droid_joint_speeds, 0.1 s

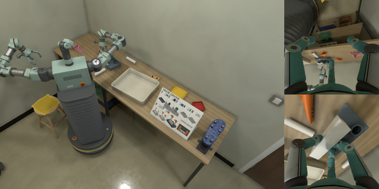R joints 110 57 -111 98 -109 100 -110, 492 -351 178, 0 4 -100, 46 -89 -4, 22, tips 0 -34 146, 0 8 145, -13 7 142. L joints 83 69 -60 105 -111 118 45, 444 337 260, 8 -37 -93, 71 67 -20, 92, tips 0 54 147, 47 -27 147, -47 -27 147. Torso joints 349. Base. Camera -1269 -127 1429, 61 -26 -75, -34 -94 5

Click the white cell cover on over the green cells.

[0.00, 0.04, -0.11, -0.12, -0.08, 0.03, -0.32, 0.95, 0.000, 0.000, 0.000, 0.000, 0.000, 0.000, 0.000, 0.000, 0.000, 0.00, 0.00, 0.00, 0.00, 0.00, 0.00, 0.00, 0.35, 0.000, 0.000, 0.000, 0.000, 0.000, 0.000, 0.000, 0.000, 0.000, 0.000, 0.000, 0.000, 0.00]
